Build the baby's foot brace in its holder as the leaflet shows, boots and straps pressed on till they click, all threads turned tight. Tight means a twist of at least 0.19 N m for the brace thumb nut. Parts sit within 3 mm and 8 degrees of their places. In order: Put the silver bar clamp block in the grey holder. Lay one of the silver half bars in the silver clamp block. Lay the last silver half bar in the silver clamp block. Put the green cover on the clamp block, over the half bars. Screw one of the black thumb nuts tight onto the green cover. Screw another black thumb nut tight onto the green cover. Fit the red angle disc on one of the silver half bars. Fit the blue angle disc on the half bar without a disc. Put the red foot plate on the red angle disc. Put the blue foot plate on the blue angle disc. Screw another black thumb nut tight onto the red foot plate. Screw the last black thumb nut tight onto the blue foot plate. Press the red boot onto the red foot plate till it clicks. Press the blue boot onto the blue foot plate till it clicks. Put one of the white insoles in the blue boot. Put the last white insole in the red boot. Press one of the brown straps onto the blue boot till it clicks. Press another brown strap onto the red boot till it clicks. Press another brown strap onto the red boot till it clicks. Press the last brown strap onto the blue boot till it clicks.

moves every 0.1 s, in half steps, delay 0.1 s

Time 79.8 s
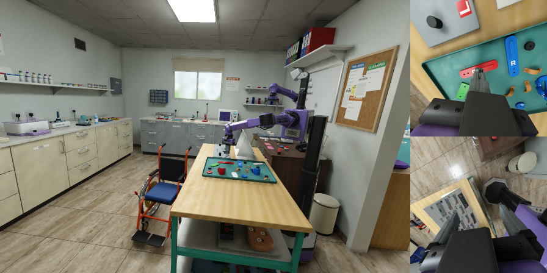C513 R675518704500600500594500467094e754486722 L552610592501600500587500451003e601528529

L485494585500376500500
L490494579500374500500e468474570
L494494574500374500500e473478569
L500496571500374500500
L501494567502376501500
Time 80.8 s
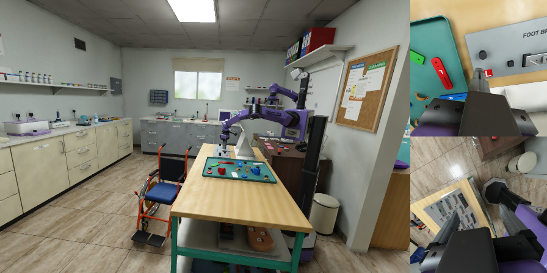C513 R675518704500600500594500467094e754486722 L550608621499600500537500593003e590517557

L510496556500376500500e498476564
L511496557500376500500e501474567
L511496557500376500500e504474566
L513498556500376500500e507474569
L512498553500376500500e508478567
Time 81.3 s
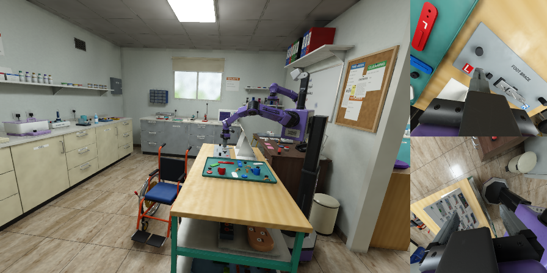C513 R675518704500600500594500467094e754486722 L552607632500600500454500589003e590512570

L512502553500378500500e511480567
L511504549500384500500e512484566
L510510540500404500500
L508514531502428501500
L506512518502458501500
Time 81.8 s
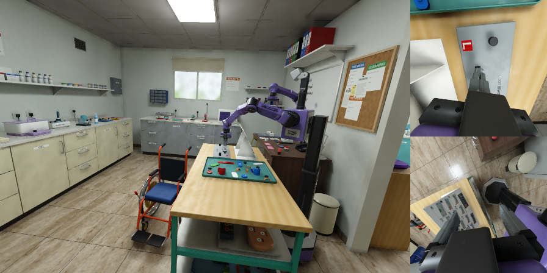C513 R675518704500600500594500467094e754486722 L554608643500600499403500524003e592508585

hold
hold
L500500500500498500500
hold
hold
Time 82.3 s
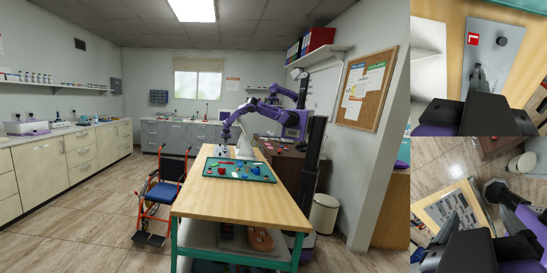C513 R675518704500600500594500467094e754486722 L555610645500600500401500510003e593508586

L502504501e504496511
L503510500500498500500e504496517
L503518500e504500520
L503526500e503506521
L500534500
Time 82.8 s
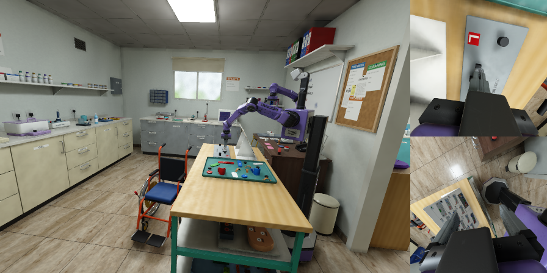C513 R675518704500600500594500467094e754486722 L555611645500600500400500510003e593507588

L500538500
L500538500
L500534500500500500500
L501524498
hold
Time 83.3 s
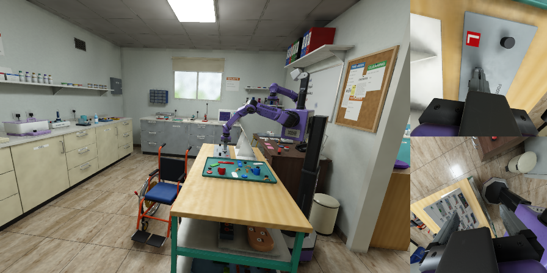C513 R675518704500600500594500467094e754486722 L555619645500600499400500509003e593511592

hold
hold
L500502500500500500540
L500502500500500500540
L500500500500500500531
hold
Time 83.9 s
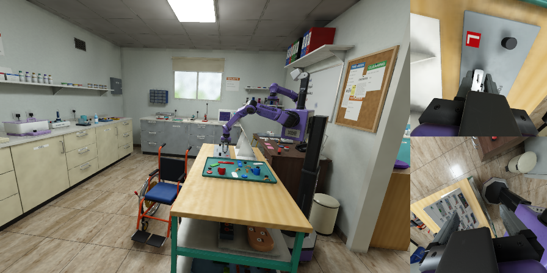C513 R675518704500600500594500467094e754486722 L555620645500600500400500509043e593512592

L500496500
L500480500
L497462495
L488448468500508500500e507458474
L480446435500520500500
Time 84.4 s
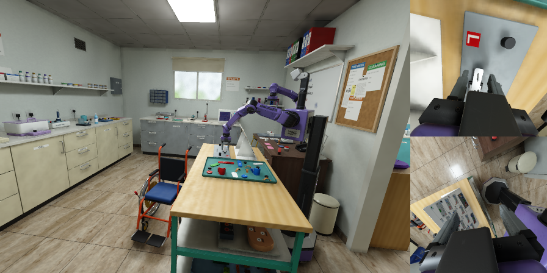C513 R675518704500600500594500467094e754486722 L555617645500600499400500509046e593510591

L467462398500530500500
L458484371500538500500
L451504355501542498500e487506386
L450516349498546499500e488522382
L450522349498546499500
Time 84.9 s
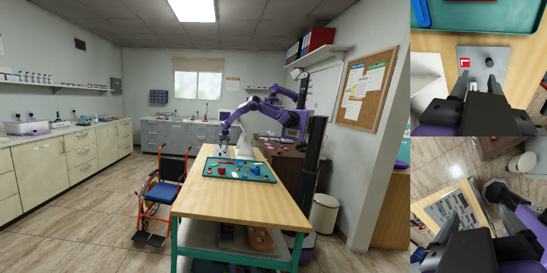C513 R675518704500600500594500467094e754486722 L548611626499600500404499528046e593504577

L452526348498546499500
L450524349500546500500
L450524349500546500500e510544400
L452524350500544500500e512546410
L455526359500542500500e514548420
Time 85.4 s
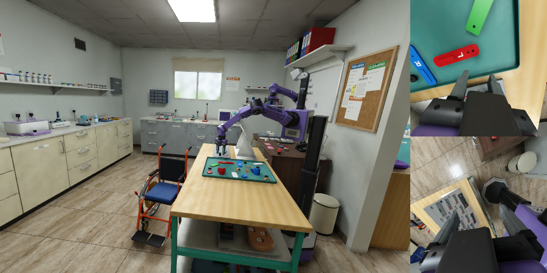C513 R675518704500600500594500467094e754486722 L539615596500600500418500557046e592511555

L464522382500534500500e511540441
L472514413499526502500e508530460
L483506449499516502500
L492502475
hold
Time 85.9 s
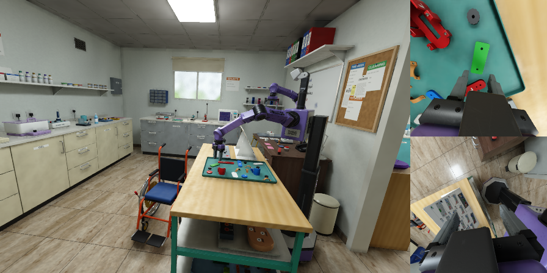C513 R675518704500600500594500467094e754486722 L531619574500600501433500574046e595518542

hold
hold
L494516495
L489530491
L488542487500498500500
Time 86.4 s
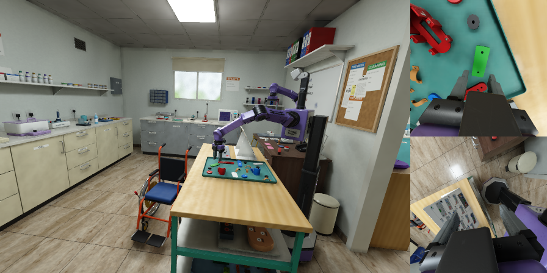C513 R675518704500600500594500467094e754486722 L531620573500600500433500575046e595519542

L486544485
L489540491500498500500
L494536495
L498526499
hold
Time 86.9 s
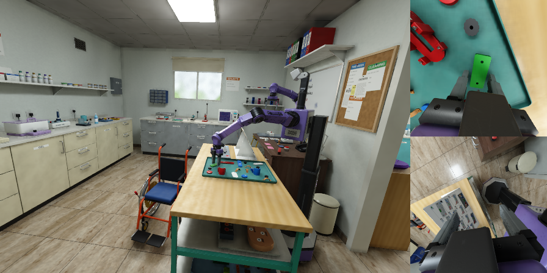C513 R675518704500600500594500467094e754486722 L529628571500600500433500574046e592523547

hold
hold
hold
L501500498500500500460
L500500500500500500460
L500500500500500500466
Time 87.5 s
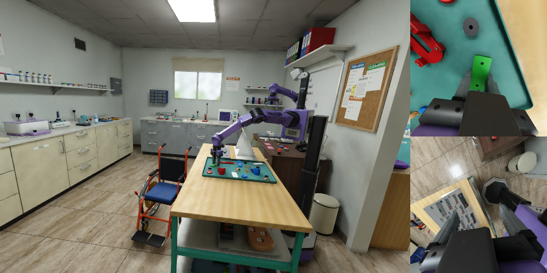C513 R675518704500600500594500467094e754486722 L529629571500600500433500574033e592524547

hold
L502488504500502500500
L505470510500508500500
L511454536500528500500
L523444578500558500500e506468500
L536446618500586500500e498470517
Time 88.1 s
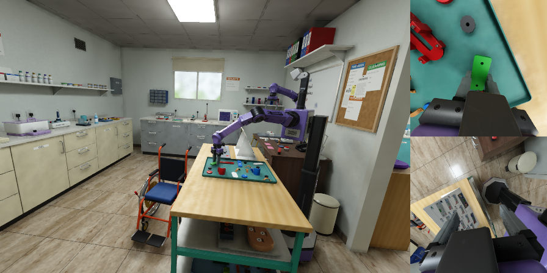C513 R675518704500600500594500467094e754486722 L530625574500600501438500579033e592522546

L543452643500604500500e493476533
L546456655500614500500e488480548
L549462658500618500500e486484559
L550462659500618500500e487484568
L550464659500618500500e486490578
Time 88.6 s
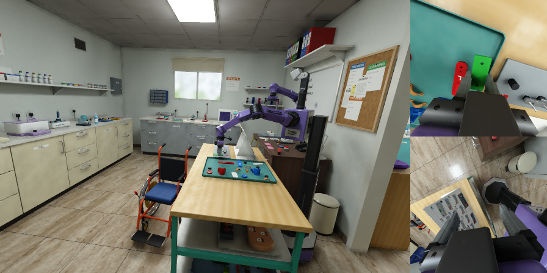C513 R675518704500600500594500467094e754486722 L538616602500600500506500600033e591517553

L550466659500618500500e488496582
L550470659500620500500e490504589
L550478662500620500500e493510597
L550486662501622498500e497520605
L550496662501620498500e501532612
